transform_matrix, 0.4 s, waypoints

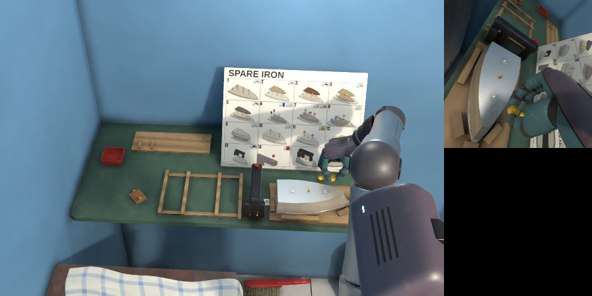R 398 -310 939, -1 0 -100, 82 57 0, 9, tips 14 32 124, 24 57 125, 6 56 125, -10 43 56, -22 42 51. Base. Camera -202 623 2014, 56 -48 -67, -66 -75 0
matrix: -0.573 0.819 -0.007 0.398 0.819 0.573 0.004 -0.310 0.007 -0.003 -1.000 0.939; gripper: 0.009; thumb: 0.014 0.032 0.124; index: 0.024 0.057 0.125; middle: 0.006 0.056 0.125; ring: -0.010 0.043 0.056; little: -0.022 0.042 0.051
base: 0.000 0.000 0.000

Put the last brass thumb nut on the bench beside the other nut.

matrix: 0.141 0.990 0.000 0.402 0.990 -0.141 -0.005 -0.333 -0.005 0.001 -1.000 0.928; gripper: 0.000; thumb: 0.016 0.044 0.121; index: 0.022 0.050 0.123; middle: 0.006 0.050 0.123; little: -0.021 0.041 0.051
